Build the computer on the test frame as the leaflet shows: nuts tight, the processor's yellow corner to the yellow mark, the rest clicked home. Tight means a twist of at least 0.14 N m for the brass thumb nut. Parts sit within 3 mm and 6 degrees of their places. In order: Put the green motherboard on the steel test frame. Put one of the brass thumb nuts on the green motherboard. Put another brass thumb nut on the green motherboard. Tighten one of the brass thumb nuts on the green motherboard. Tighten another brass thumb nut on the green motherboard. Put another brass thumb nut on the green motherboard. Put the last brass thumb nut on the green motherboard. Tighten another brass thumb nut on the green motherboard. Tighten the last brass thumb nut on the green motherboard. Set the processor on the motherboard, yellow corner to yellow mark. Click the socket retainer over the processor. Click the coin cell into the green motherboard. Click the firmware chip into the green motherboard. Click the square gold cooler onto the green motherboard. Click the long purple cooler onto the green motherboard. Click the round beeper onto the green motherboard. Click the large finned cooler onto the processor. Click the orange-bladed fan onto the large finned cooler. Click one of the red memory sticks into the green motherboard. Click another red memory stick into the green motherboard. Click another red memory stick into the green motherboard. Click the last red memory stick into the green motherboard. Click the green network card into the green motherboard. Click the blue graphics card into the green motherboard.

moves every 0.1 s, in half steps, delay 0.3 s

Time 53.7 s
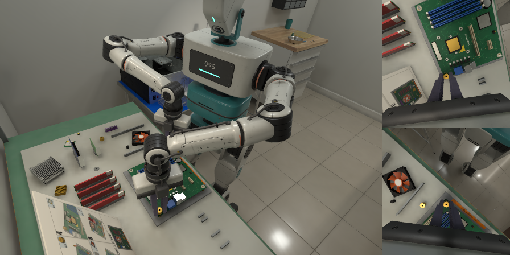C540 R493666410501600500585500447017e434583455 L488666341501600499598500521017e559586359

R497500501502616501500e504486500 L502500501501616498500e499504497
R497500501500616500500 L502500501501616498500
R497500501502616501500 L502500501501614498500
R497500501502616501500 L502500501501614498500e496500500
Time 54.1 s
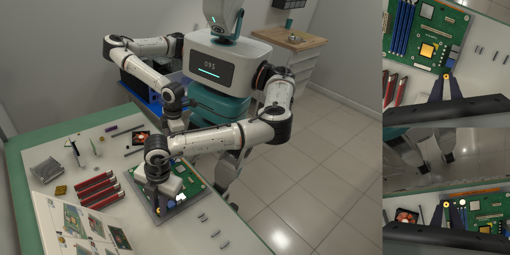C540 R493666410501600500515500401017e435581455 L487666341500600499579500439017e560587359

R497500501502614501500 L503500499501616498500
R497500503502614501500 L503500499501616498500
R497500503502616501500 L503500499501614498500
R499500504502616501500e505484498 L503498499501614498500e501500503
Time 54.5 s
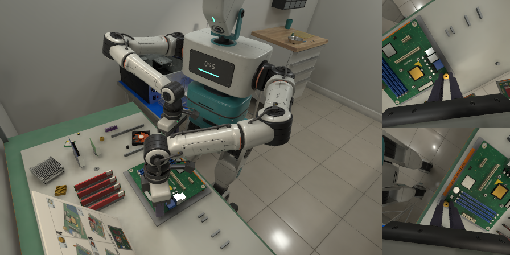C540 R493666410501600500434500425017e435579455 L487666342500600500504500400017e560588359

R499500504502616501500 L503498497501614498500
R499500504502616501500 L503498497499616497500
R499500504503614499500 L503498497498616499500e503500499
R499500504503614499500e507486499 L501498496500614500500
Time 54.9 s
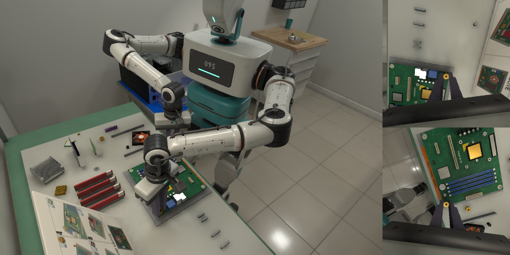C540 R492666410500600500400500503017e436576455 L487666342500600500426500432017e560589359

R500500504502616501500 L501498496501614498500
R501500503502616501500 L501498498501616498500
R501500503502614501510 L500498500500616500510e498502499
R501500503502616501506 L502500501500616500506
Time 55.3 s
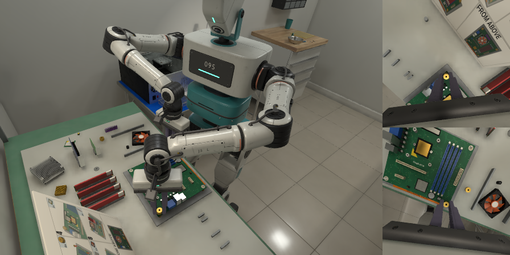C540 R492666410500600500429500571017e437575455 L488666342501600500400501501017e560590359

R499500502500608500500 L502500501500608500500
R499500502500568500500 L502500501501570498500
hold
L497500501500504500500
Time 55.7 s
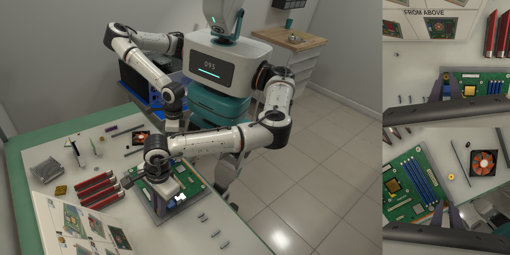C540 R492666410500600500516500599016e438571455 L488666341501600499443501582027e560591358

L500500500
R500498500500500500500
hold
hold
hold
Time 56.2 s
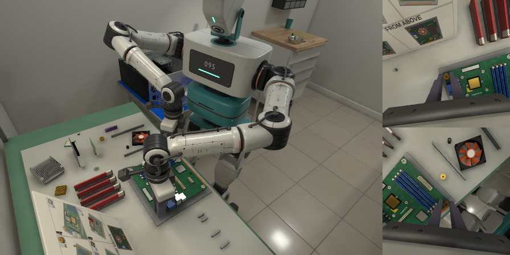C540 R492666410500600500527500596023e439570455 L488666342501600499453501588022e560591359

R500500500500458500500 L500500500500458500500e497492501
R500500500500416500500 L500500500500416500500
R500502500500402500500 L498500499499402502500
R500500500500402500500e495510502 L500502500499402502500e500496500
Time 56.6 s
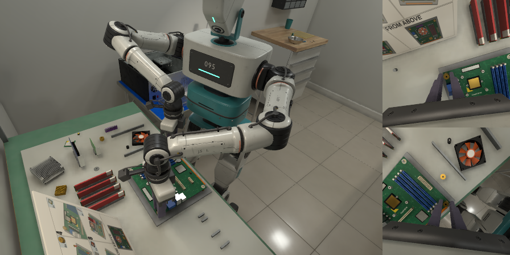C540 R492666410500600500523500597023e438570455 L488666342501600499449501586022e560591359

R501500498500402500500 L500500500498402499500
R498500499500400500500 L500498500498400499500
R498500499500400500500 L500498500500400500500
R500500500500402500500 L502500501500400500500e502494501
